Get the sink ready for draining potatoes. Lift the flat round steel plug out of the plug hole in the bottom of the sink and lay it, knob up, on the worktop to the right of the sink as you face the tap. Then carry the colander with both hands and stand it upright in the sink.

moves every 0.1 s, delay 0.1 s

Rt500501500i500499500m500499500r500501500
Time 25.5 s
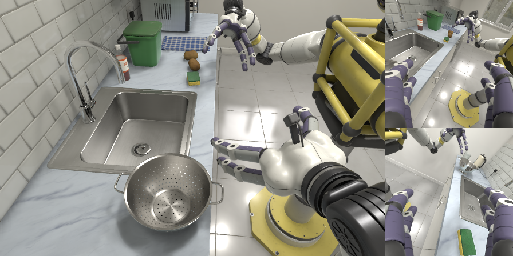C543 R543622512488542410410457492202t529383735i529616735m471616735r471384735e626672625 L546606357485543589593476528202t529617735i529383734m471383734r471617734e608672250

R495500495500501500500t500512500i500488500m500488500r500512500
R486502487500502499500
R478503479500505497500t500510499i500489499m500489499r500511499
R473504474501510495500t500506499i500490499m500490499r500510499
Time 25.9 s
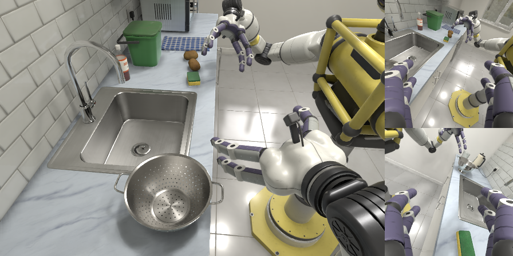C543 R539623508487542410409458494185t529395735i529605735m471605735r471395735e624672624 L546606357485543589593476528202t529617735i529383734m471383734r471617734e608672250

R474503472501515494500t500505500i500489500m500489500r500511500
R477502475501517495500t500506500i500488500m500488500r500512500
R478501477501518495500t500508500i500488500m500488500r500512500
R478501478500517494500t500508500i500488500m500488500r500512500
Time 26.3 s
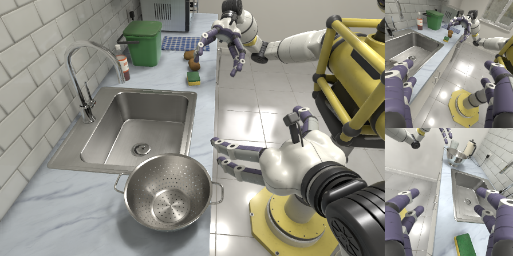C543 R529625497475546415406466509167t529401734i529593735m471593735r471407735e616668622 L546606357485543589593476527202t529617735i529383734m471383734r471617734e608672250

R478502477500517494500t500508500i500488500m500488500r500512500e481494491
R478503476501517494500t500508500i500488500m500488500r500512500e476494487
R478502476501517494500t500509500i500488500m500488500r500512500
R478501477501517494500t500510500i500488500m500488500r500512500
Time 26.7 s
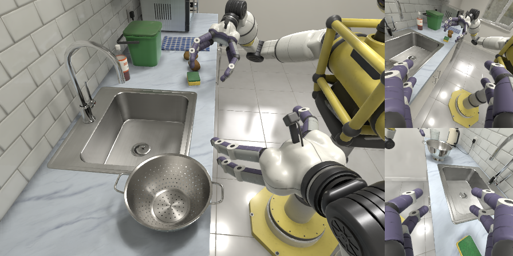C543 R517626486458552425409477535138t529413734i529576734m471576734r471424734e606664618 L546606357485543589593476528202t529617735i529383734m471383734r471617734e608672250

R478502477501517494500t500510500i500488500m500488500r500512500
R478502476501516494500t500510500i500488500m500488500r500512500
R478502476501516494500t500510500i500488500m500488500r500512500
R477502475501517494500t500510500i500488500m500488500r500512500
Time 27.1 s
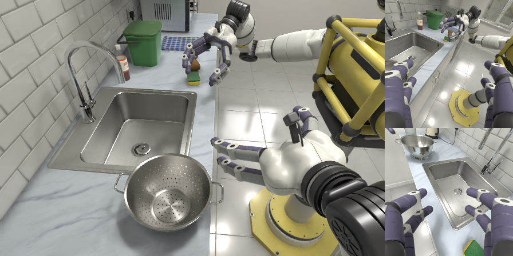C543 R506627477447558438418486556110t529426734i529562734m471562734r471438734e592659608 L546606357485544589593476528202t529617735i529383734m471383734r471617734e608672250

R477502476501517494500t500512500i500488500m500488500r500512500
R477502476501516493500t500512500i500488500m500488500r500512500
R477503476502516493500t500512500i500488500m500488500r500512500
R476503475502517493500t500512500i500488500m500488500r500512500
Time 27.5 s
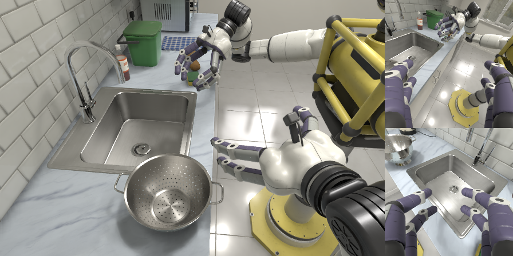C543 R495629467441565452433494574081t529441734i529548735m471548735r471452735e576654593 L546606357485544589593476527202t529617735i529383734m471383734r471617734e608672250

R476503475502517494500t500512500i500488500m500488500r500512500
R476504476502517494500t500512500i500490500m500490500r500510500
R477504476501516494500t500512500i500495500m500495500r500505500
R477504476501516494500t500512500i500497500m500497500r500503500
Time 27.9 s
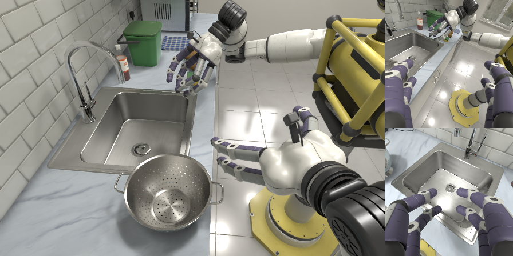C543 R486631459439572468451498587056t529454734i529535735m471535735r471465735e562646573 L546606357485544589593476528202t529617735i529383734m471383734r471617734e608672250

R475505476502516494500t500501500
R473506475502517494500t500506498i500486496m500486496r500514496
R470511475501515495500t500505500i500499500m500499500r500501500
R466517474501512496500t500512497i500487496m500487496r500513496e490488459
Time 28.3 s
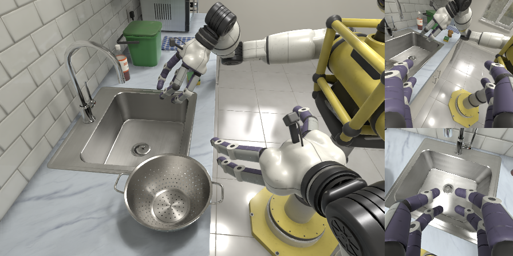C543 R475633449442579484473500596042t529463734i529530734m471530734r471470734e553638552 L546606357485544589593476528202t529617735i529383734m471383734r471617734e608672250

R469521480500507499500t500502501i500506502m500506502r500494502e495495474
R475521486500503501500
R484516494
R491510498i500504501m500504501
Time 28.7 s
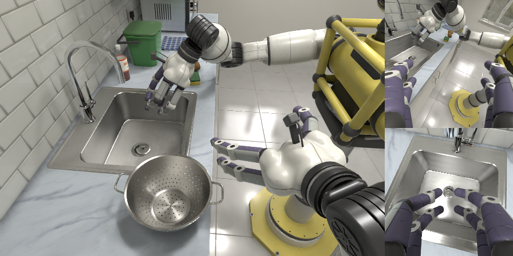C543 R461643440445583493486499599035t529469734i529529734m471529734r471470734e550634538 L546606357485543589593476528202t529617735i529383734m471383734r471617734e608672250

R496506499
hold
R501501500
hold
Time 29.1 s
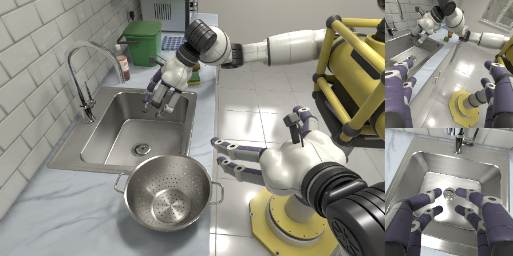C543 R459645440444582492485500599037t529469734i529532734m471532734r471469734e551636538 L546606357485543589593476528202t529617735i529383734m471383734r471617734e608672250

hold
Re499493505
Re498483512
Re498478515
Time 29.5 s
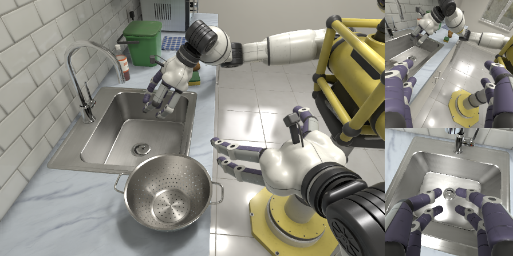C543 R460645440443582492485499599038t529469734i529532735m471532734r471469734e551636539 L546606357485543589593476528202t529617735i529383734m471383734r471617734e608672250

Re498475515
Re499477515
hold
hold
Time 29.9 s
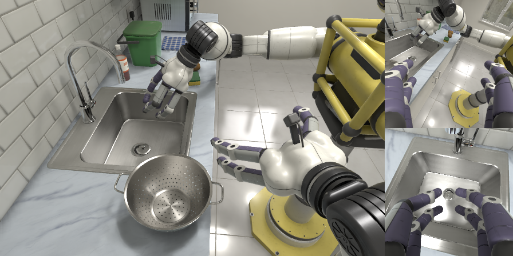C543 R459645440443582493486499599038t529469734i529532735m471532735r471469734e550626545 L546606357485543589593476528202t529617735i529383734m471383734r471617734e608672250

hold
hold
R495511499
R490523498
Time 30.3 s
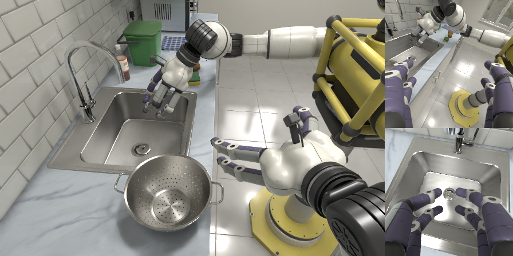C543 R459645440443582492485500599038t529469734i529532735m471532735r471469734e550625545 L546606357485543589593476528202t529617735i529383734m471383734r471617734e608672250

R484536497e502515499
R481542497e503518500
R480545497e504522499
R480548497e504524497
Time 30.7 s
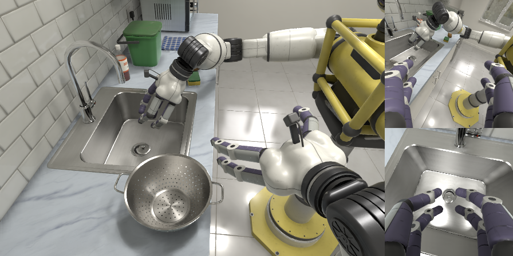C543 R452661439444583492485499599038t529469734i529532735m471532735r471469734e550631544 L546606357485543589593476528202t529617735i529383734m471383734r471617734e608672250

R479548497e505523498
R480545498e504520496
R484537498
R489527498
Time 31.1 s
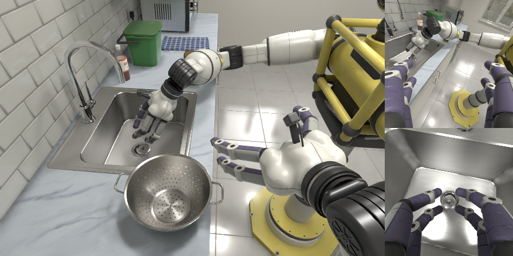C543 R443681437445583492485499599038t529469734i529532735m471532735r471469734e552639541 L546606357485543589593476528202t529617735i529383734m471383734r471617734e608672250

R493518499
R496510499
R498504500
hold
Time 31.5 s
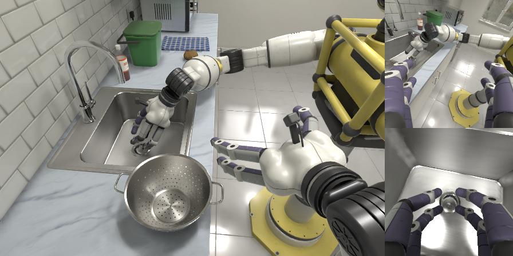C543 R440688437444582492485500599038t529469734i529532735m471532735r471469734e553644539 L546606357485543589593476528202t529617735i529383734m471383734r471617734e608672250

hold
hold
R496506499
R492512499
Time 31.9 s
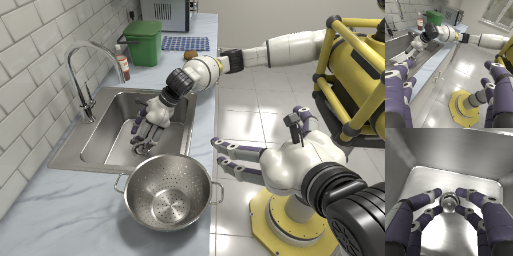C543 R440688437443582492485500599038t529469734i529532735m471532735r471469734e553644539 L546606357485543589593476528202t529617735i529383734m471383734r471617734e608672250

R491517499
R493517499e502506498
R497514499e501504500
R499510500
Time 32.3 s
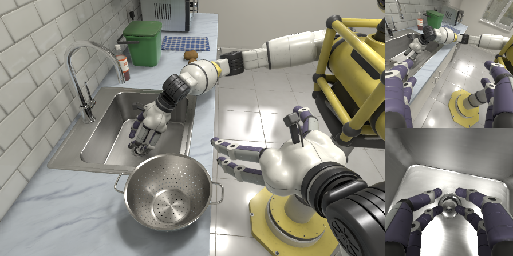C543 R437695436444582492485500599038t529469734i529532735m471532735r471469734e553646537 L546606357485543589593476528202t529617735i529383734m471383734r471617734e608672250

R500505500
hold
hold
hold
Rm500492501r500508501
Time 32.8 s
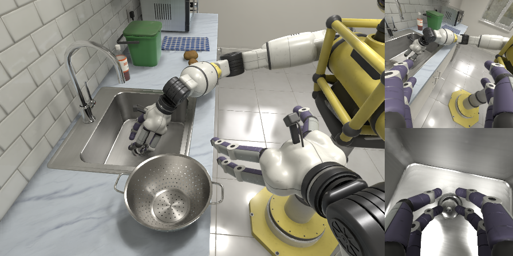C543 R437697436443582492485500599038t529469734i529532735m471532735r471469734e553647537 L546606357485543589593476528202t529617735i529383734m471383734r471617734e608672250

Rm500484494r500516494
Rm500484494r500516494
Rm500484494r500516494
Rm500484493r500516493
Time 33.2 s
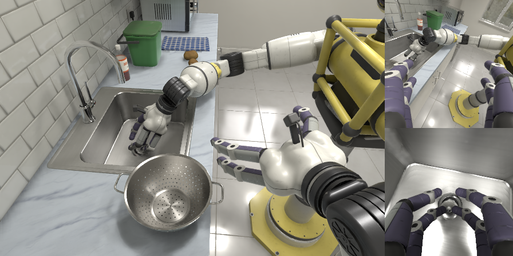C543 R437697436443582492485500599038t529469734i529532735m471521731r471480731e553647537 L546606357485543589593476528202t529617735i529383734m471383734r471617734e608672250

hold
hold
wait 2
R500497500
R500492500
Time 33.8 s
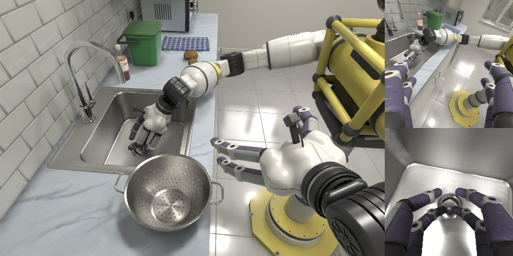C543 R437697436443582492485500599038t529468734i529532735m471520731r471480731e553647537 L546606357485543589593476528202t529617735i529383734m471383734r471617734e608672250

R500485500
R500482500
R500488500
hold
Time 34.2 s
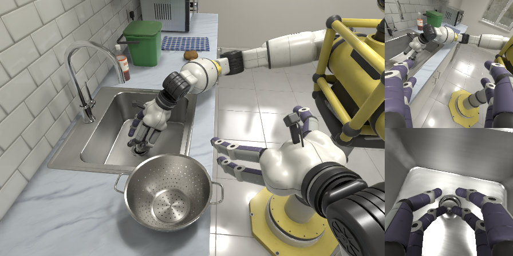C543 R437691436443582491485500599038t529468734i529532735m471520731r471480731e553645537 L546606357485543589593476528202t529617735i529383734m471383734r471617734e608672250

hold
hold
hold
R501488502
R502476506e497487506
